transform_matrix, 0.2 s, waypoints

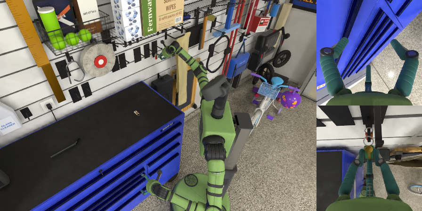R 436 -729 474, 50 -50 -71, -36 -86 35, 26. L 455 223 99, 54 -54 -64, -84 -38 -38, 102. Camera 287 843 1376, 9 -73 -68, -99 -10 -2
right matrix: 0.786 -0.360 0.503 0.436 -0.078 -0.864 -0.497 -0.729 0.613 0.351 -0.707 0.474; gripper: 0.026
left matrix: 0.040 -0.842 0.539 0.455 -0.748 -0.383 -0.542 0.223 0.663 -0.381 -0.645 0.099; gripper: 0.102

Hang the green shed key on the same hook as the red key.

right matrix: 0.786 -0.359 0.503 0.441 -0.073 -0.862 -0.501 -0.735 0.614 0.357 -0.704 0.461; gripper: 0.022
left matrix: 0.040 -0.841 0.539 0.455 -0.747 -0.383 -0.543 0.223 0.664 -0.381 -0.644 0.099
